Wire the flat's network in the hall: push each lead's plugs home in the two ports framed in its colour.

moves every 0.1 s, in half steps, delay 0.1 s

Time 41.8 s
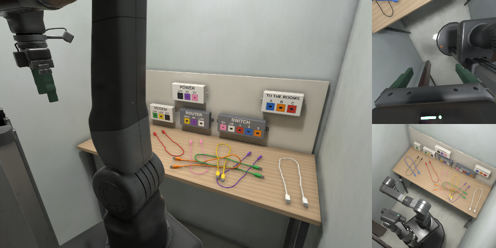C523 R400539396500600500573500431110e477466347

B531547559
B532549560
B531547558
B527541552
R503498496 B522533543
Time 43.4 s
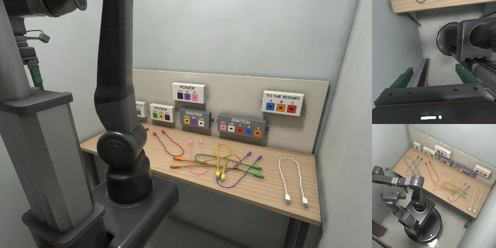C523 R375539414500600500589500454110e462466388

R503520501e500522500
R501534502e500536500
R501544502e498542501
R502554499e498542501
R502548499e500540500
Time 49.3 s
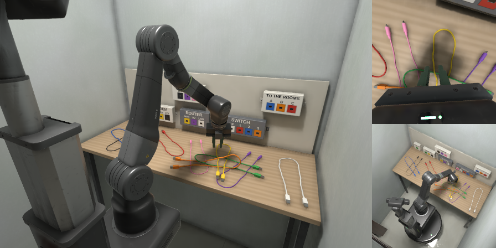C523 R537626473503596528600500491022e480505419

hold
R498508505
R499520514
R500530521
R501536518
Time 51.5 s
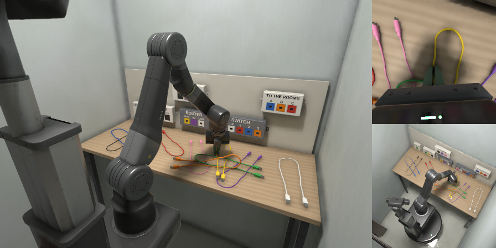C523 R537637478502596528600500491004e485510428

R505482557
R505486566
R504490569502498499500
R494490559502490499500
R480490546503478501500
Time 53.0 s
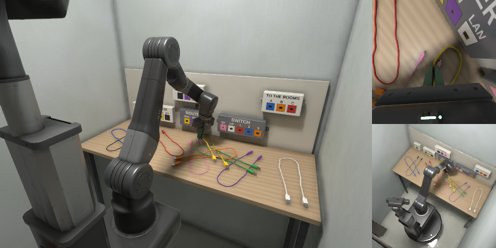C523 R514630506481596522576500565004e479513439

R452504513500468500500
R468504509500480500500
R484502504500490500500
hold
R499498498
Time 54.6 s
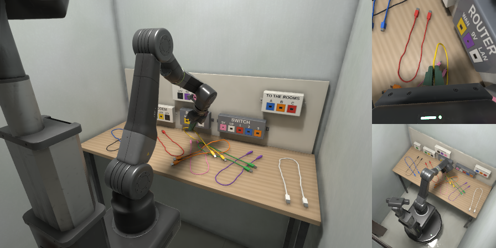C523 R505613501466587536572500569004e475506424

R504442470511512512500
R510444469510510510500
R515444469508510507500
R516444468507508505500
R516444468507508505500
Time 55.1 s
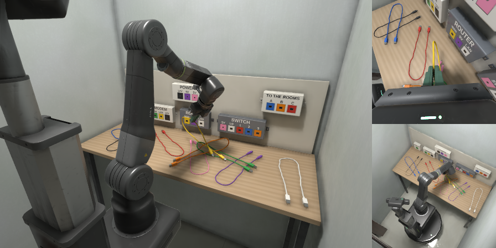C523 R508597493463580547579500562004e470501411

R519446469507508505500
R519446469507508505500
R519444469507508505500
R517444470508508507500
R517446470507506505500
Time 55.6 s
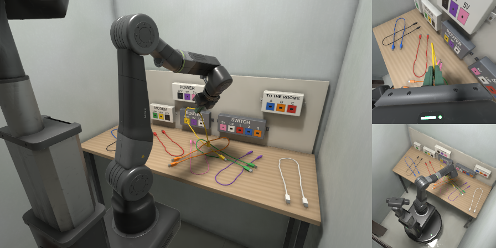C523 R514582484463574556583500555004e466499402

R518446471507506505500
R517444472505506504500
R516442475504506503500
R514440481
R514440483500502500500
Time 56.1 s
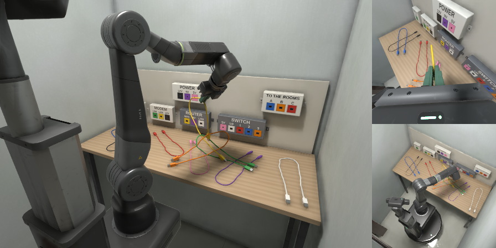C523 R519566477464570561586500551004e462498396

R514438483500502500500
R512438484501502502500
R514438483500502500500
R514438483500504500500
R512438484
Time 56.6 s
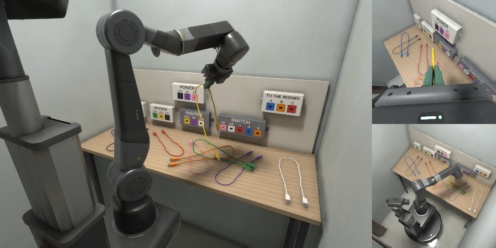C523 R523549472466570562588500548004e459498394

R512440484500502500500
R512444484500502500500
R509456488
R505470493
R503486496
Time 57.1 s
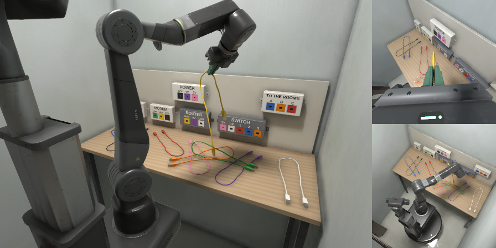C523 R526536469466570563588500547004e460498393

hold
hold
R497498499
hold
hold
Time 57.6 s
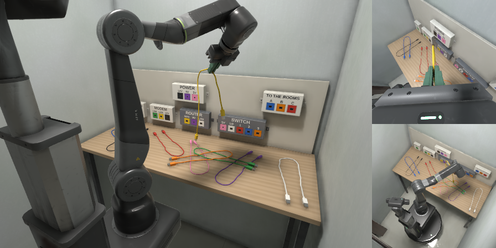C523 R526535468466570563588500547004e460498393

hold
hold
hold
hold
hold
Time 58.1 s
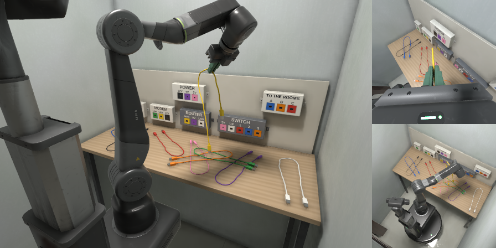C523 R526535468466570563588500547004e460498393

hold
hold
hold
hold
hold
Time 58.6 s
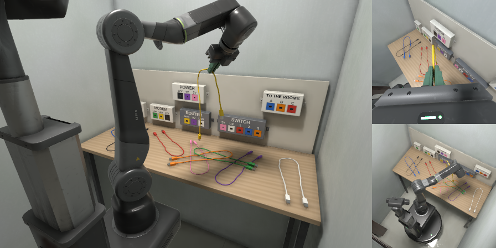C523 R526535468466570563588500547004e460498393

hold
hold
hold
hold
hold
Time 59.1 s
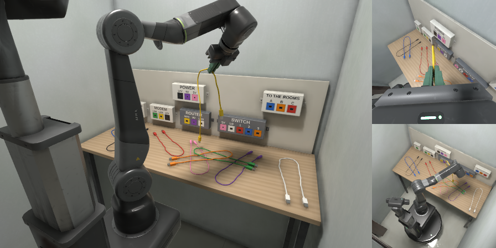C523 R526535468466570563588500547004e460498393

hold
hold
hold
hold
hold
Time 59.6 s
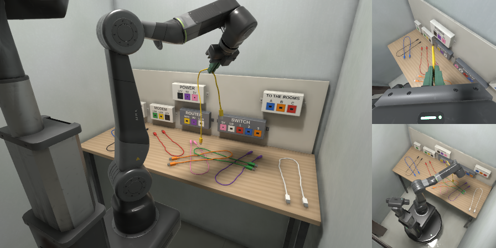C523 R526535468466570563588500547004e460498393

hold
hold
hold
hold
hold
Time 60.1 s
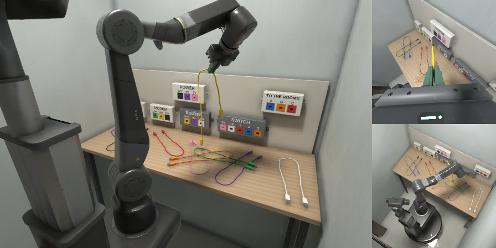C523 R526535468466570563588500547004e460498393

hold
hold
hold
hold
hold
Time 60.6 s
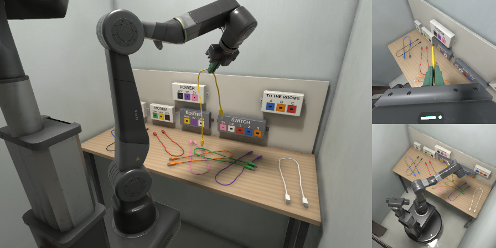C523 R526535468466570563588500547004e460498393

hold
hold
hold
hold
hold
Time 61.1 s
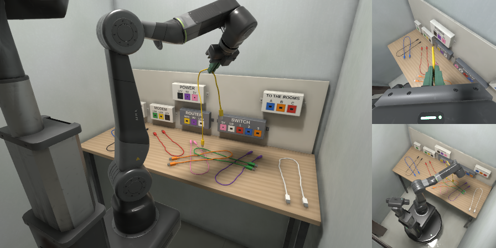C523 R526535468466570563588500547004e460498393

hold
hold
hold
hold
hold
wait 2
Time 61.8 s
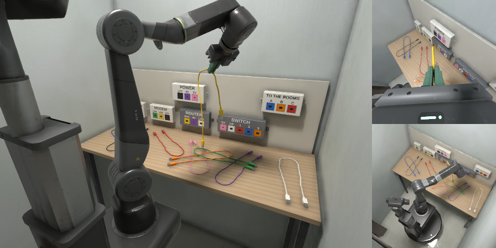C523 R526535468466570563588500547004e460498393

hold
R500498500496510497500
R499498498494522497500
R496494497488534495500
R497492499483544494500
R497492499478550494500
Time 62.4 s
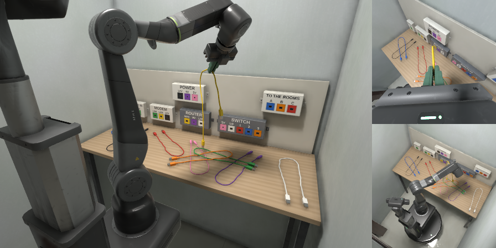C523 R526534468481576562596501529004e452498389

R499492498479552496500
R500492500478550498500
R498492501478550501500
R498492501479552503500
R499494498481552504500
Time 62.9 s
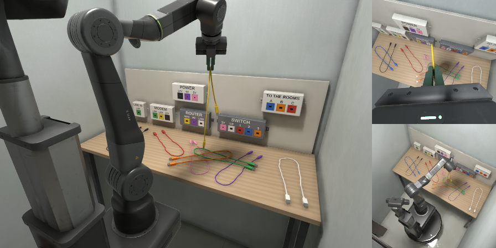C523 R526532468510588547598500480004e448498384

R499496494484552504500
R498498488488554502500
R496500481492554498500
R497500474494554497500
R498502471494554497500
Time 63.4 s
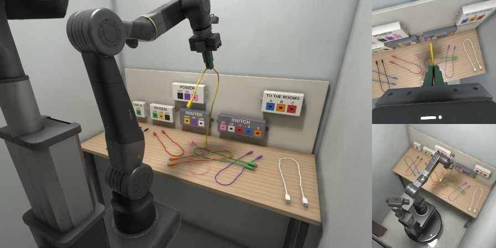C523 R525531465528593526575496434004e449498382

R499502473493554495500
R497502474491556496500
R497502474492556498500
R498504471492554498500
R498506467490554499500
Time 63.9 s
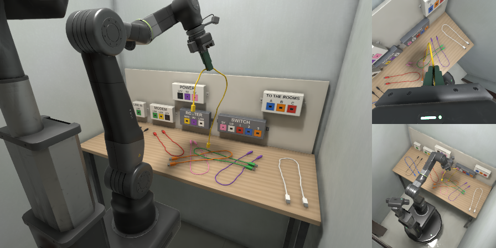C523 R525532457538592501531488406004e450498384

R494508460490556499500
R491510452490554499500
R489512449490554499500
R490512450490552499500
R492510461491540500500
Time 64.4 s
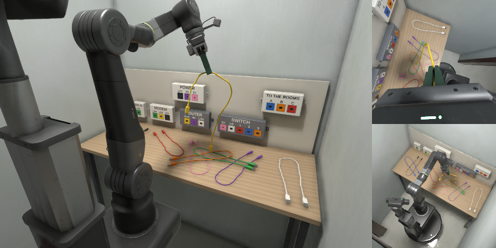C523 R522535445533591473480479404004e452498387

R494506473494526501500
R496502489498512501500
R498500497
R499500498500500500500
hold
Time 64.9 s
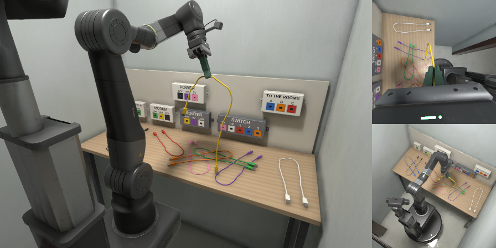C523 R521536440527590465464476410004e452498388

hold
hold
hold
R501500502
hold
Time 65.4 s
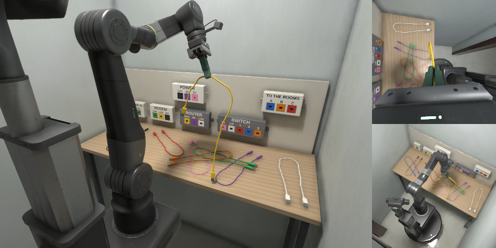C523 R521536440527590465464476410004e452498388

hold
hold
hold
hold
hold
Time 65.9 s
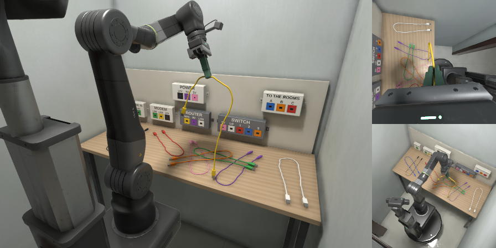C523 R522536440527590465464476410004e452498388

hold
hold
R503510498
R508524498
R513540499503500501500
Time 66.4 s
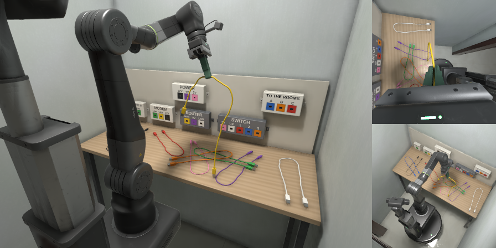C523 R522538440527590465464476410004e452498388

R519552501506500499500
R521558500
R520558498503502498500
R523560496505502497500
R528560493505500497500
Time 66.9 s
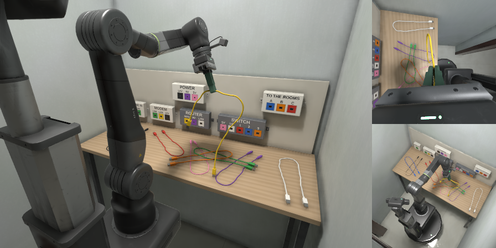C523 R528553440528591468463479409004e453498389

R535560489508500498500
R541560486508500498500
R541560484508500498500
R542560485508500498500
R542560485508500498500
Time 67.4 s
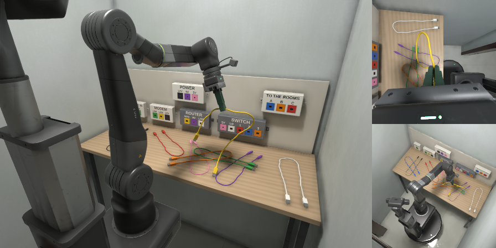C523 R538571436529592474463486408004e455498392

R541562484508502498500
R541560484508502498500
R541558484506500499500
R541558484506500499500
R541560484506500499500
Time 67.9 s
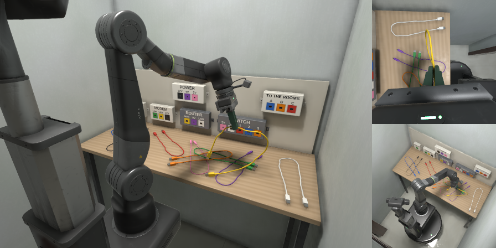C523 R550588432530593480462493408004e463498398

R542560481506500499500
R542558481506500499500
R540558482504500500500
R540558482504500500500
R540556482505502502500
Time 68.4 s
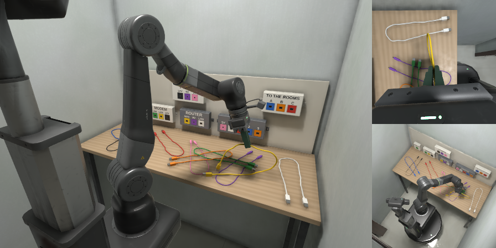C523 R562605427530594485461498408004e475501405

R540554482
R539552483503500501500
R534548483
R533546481501500502500
R534546483501500502500
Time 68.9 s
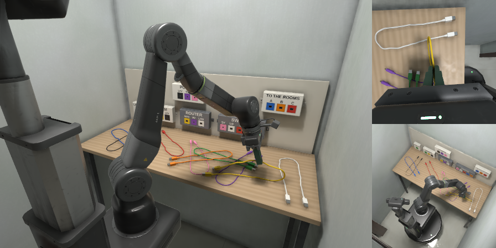C523 R574620422528595488461500408004e490506409

R535548485501500502500
R534546483501500502500
R529542486
R523534487
R514524492500500500500
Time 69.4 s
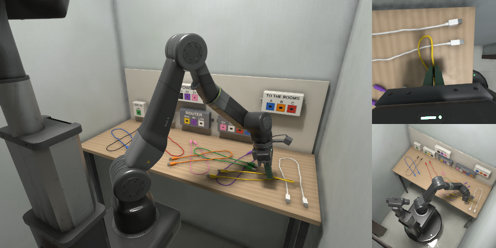C523 R583633418526596489461500408004e504513412

R505514497
R501504497
R499500498
hold
hold
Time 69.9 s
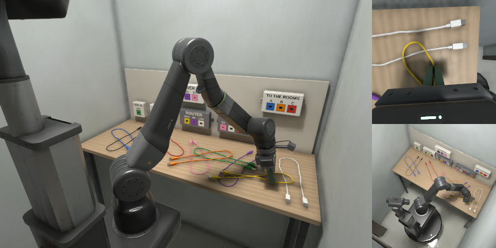C523 R585636417526596489461500408004e506514412

hold
hold
R496496500
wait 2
R497498499
hold
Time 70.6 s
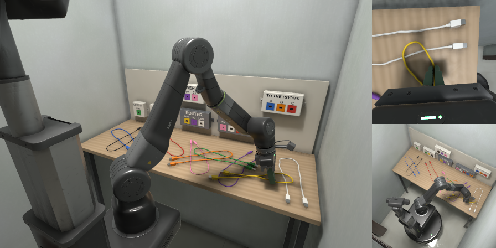C523 R584636417526596489461500408004e505514412

hold
R497498499500500500520
hold
hold
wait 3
R496490500
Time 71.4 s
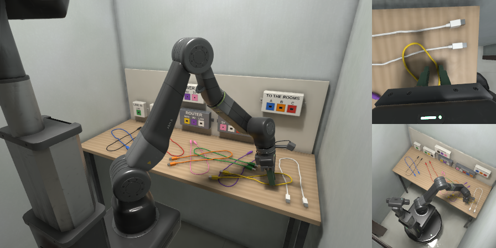C523 R584635417526596489461500408024e505514412

R492476502
R490452503500500500512
R490424503
R492420502
R494436501
